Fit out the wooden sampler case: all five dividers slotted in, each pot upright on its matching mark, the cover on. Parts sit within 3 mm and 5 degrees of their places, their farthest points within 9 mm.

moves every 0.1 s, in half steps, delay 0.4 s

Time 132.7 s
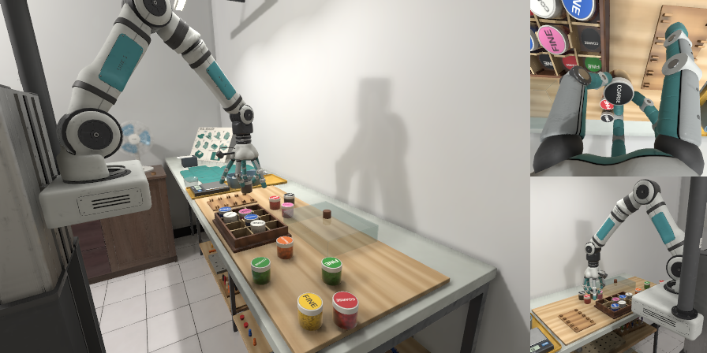C514 R479566484501600500542499591041t500470646i594470644m517523646r484522646l411471645e425431435

R493522478
R496514490r504492497
R500504496
hold
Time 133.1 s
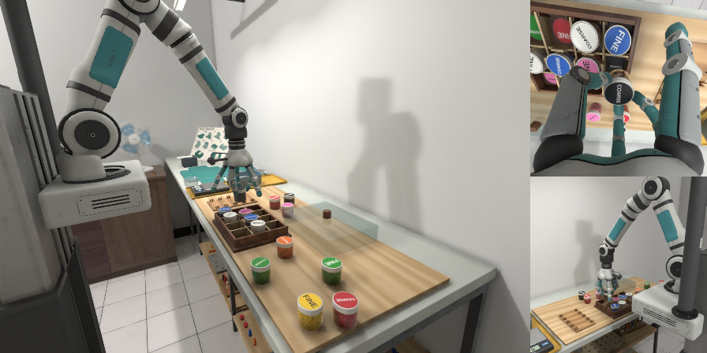C514 R475570469500600500538500592041t500470646i594470644m517522646r484522646l411471645e424428429

hold
hold
R500512498500504498500
R500526498500506498500
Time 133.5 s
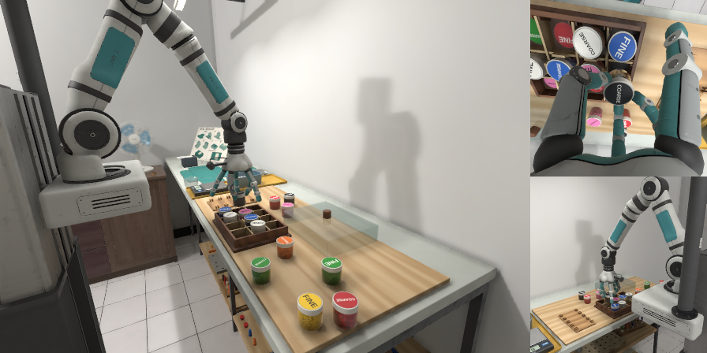C514 R475571469500600500538500592041t500470646i594470644m517522646r484522647l411471645e425429430

R498534498500504500500
R500536498
R500534496m495491497
R500528496
R498520498
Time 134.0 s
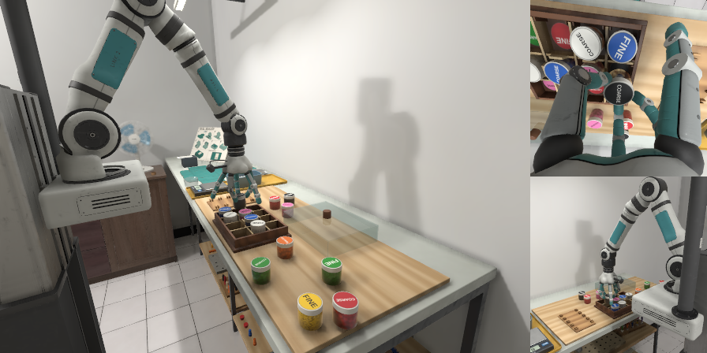C514 R475575469501600500541500591041t500470646i594470644m517522646r484522647l411471645e428431432

R498512498
hold
hold
hold
